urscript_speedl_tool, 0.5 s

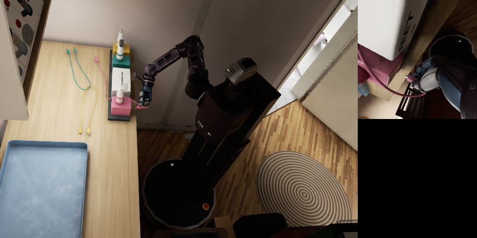R 102 1240 1028, -13 1 -99, 6 100 1, 6, tips 12 31 104, 20 49 105, 6 49 105, -9 36 47, -18 35 43. Base. Camera 1290, 19 77 61, 97 -24 0

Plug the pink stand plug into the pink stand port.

speedl(in_tool([0.004, 0.002, 0.000, 0.01, 0.00, 0.00]), a=5)
rq_move(255)
set_thumb([0.000, 0.000, 0.000])
set_index([0.000, 0.000, 0.000])
set_middle([0.000, 0.000, 0.000])
set_ring([0.000, 0.000, 0.000])
set_little([0.000, 0.000, 0.000])
set_base([0.000, 0.000, 0.000])
